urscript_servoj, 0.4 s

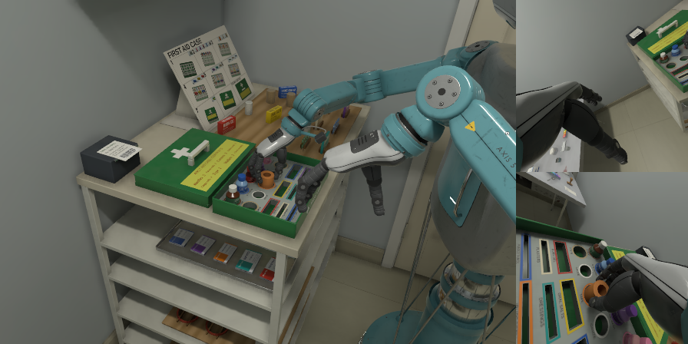R joints 67 29 -68 91 43 -64 36, 581 -94 53, 0 1 -100, 92 40 1, 32, tips 15 27 126, 23 74 127, 3 74 127. L joints 88 75 -51 127 77 -91 48, 441 321 293, 0 0 -100, -100 0 0, 96, tips 15 12 123, 21 -106 124, 4 -106 125. Torso joints 295. Base. Camera 526 837 680, 8 -83 -55, -99 -12 4
servoj([1.1744, 0.5145, -1.1889, 1.5955, 0.7513, -1.1223, 0.6289]) # right
rq_move(170) # right
set_thumb([0.015, 0.027, 0.126]) # right
set_index([0.023, 0.074, 0.127]) # right
set_middle([0.003, 0.074, 0.127]) # right
servoj([1.5376, 1.3018, -0.8929, 2.2191, 1.3442, -1.5948, 0.8442]) # left
rq_move(0) # left
set_thumb([0.015, 0.012, 0.123]) # left
set_index([0.021, -0.106, 0.124]) # left
set_middle([0.004, -0.106, 0.125]) # left
set_torso([0.295])
set_base([0.000, 0.000, 0.0000])

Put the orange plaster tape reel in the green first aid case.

servoj([1.1565, 0.5134, -1.1936, 1.5887, 0.7350, -1.1053, 0.6312]) # right
rq_move(209) # right
set_thumb([0.014, 0.038, 0.123]) # right
set_index([0.023, 0.070, 0.126]) # right
set_middle([0.003, 0.069, 0.125]) # right
